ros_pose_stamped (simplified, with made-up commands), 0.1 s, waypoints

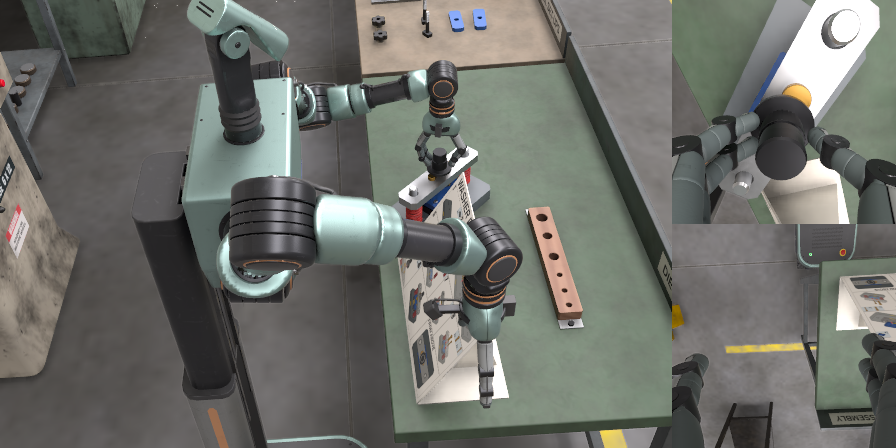R 398 -331 1360, 0 0 -100, 0 100 0, 126, tips 0 -75 146, 12 74 147, -12 74 147. L 447 455 1092, 0 0 -100, 94 -33 0, 40, tips 0 29 146, 12 -29 147, -12 -28 146. Base. Camera 228 -1040 2358, -3 71 -70, 100 -3 -7
right_pose: {position: {x: 0.3977, y: -0.3314, z: 1.3601}, orientation: {x: 0.000, y: -1.000, z: -0.001, w: 0.001}}
right_gripper: {position: 0.1261}
right_thumb: {thumb_x: 0.0000, thumb_y: -0.0749, thumb_z: 0.1456}
right_index: {index_x: 0.0115, index_y: 0.0737, index_z: 0.1467}
right_middle: {middle_x: -0.0115, middle_y: 0.0737, middle_z: 0.1467}
left_pose: {position: {x: 0.4468, y: 0.4553, z: 1.0917}, orientation: {x: 0.815, y: 0.580, z: -0.002, w: 0.001}}
left_gripper: {position: 0.0405}
left_thumb: {thumb_x: 0.0000, thumb_y: 0.0290, thumb_z: 0.1455}
left_index: {index_x: 0.0115, index_y: -0.0287, index_z: 0.1467}
left_middle: {middle_x: -0.0115, middle_y: -0.0285, middle_z: 0.1462}
base: {forward: 0.0000, left: 0.0000, turn_left: 0.000}

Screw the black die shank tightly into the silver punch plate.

right_pose: {position: {x: 0.3982, y: -0.3313, z: 1.3599}, orientation: {x: 0.000, y: -1.000, z: -0.002, w: 0.000}}
right_index: {index_x: 0.0115, index_y: 0.0736, index_z: 0.1468}
right_middle: {middle_x: -0.0115, middle_y: 0.0736, middle_z: 0.1468}
left_pose: {position: {x: 0.4469, y: 0.4548, z: 1.0924}, orientation: {x: 0.812, y: 0.583, z: -0.002, w: 0.001}}
left_gripper: {position: 0.0403}
left_thumb: {thumb_x: 0.0000, thumb_y: 0.0287, thumb_z: 0.1455}
left_index: {index_x: 0.0115, index_y: -0.0281, index_z: 0.1466}
left_middle: {middle_x: -0.0115, middle_y: -0.0295, middle_z: 0.1471}
